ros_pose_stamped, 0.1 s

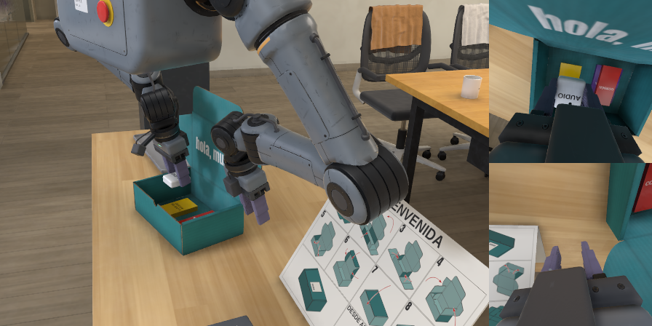R 198 -104 124, 29 -4 -95, 14 99 0, 40. L 187 185 104, 24 -1 -97, -8 -100 0, 47. Base. Camera -477 -855 706, 59 69 -42, 77 -64 2
right_pose: {position: {x: 0.1980, y: -0.1044, z: 0.1242}, orientation: {x: 0.068, y: 0.986, z: -0.010, w: 0.150}}
right_gripper: {position: 0.0397}
left_pose: {position: {x: 0.1867, y: 0.1853, z: 0.1037}, orientation: {x: 0.992, y: -0.040, z: 0.120, w: 0.003}}
left_gripper: {position: 0.0474}
base: {forward: 0.0000, left: 0.0000, turn_left: 0.000}

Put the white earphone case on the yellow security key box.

right_pose: {position: {x: 0.1982, y: -0.1046, z: 0.1244}, orientation: {x: 0.068, y: 0.986, z: -0.010, w: 0.150}}
left_pose: {position: {x: 0.1888, y: 0.1854, z: 0.0695}, orientation: {x: 0.992, y: -0.040, z: 0.122, w: 0.004}}
left_gripper: {position: 0.0438}
base: {forward: -0.0001, left: 0.0000, turn_left: 0.000}
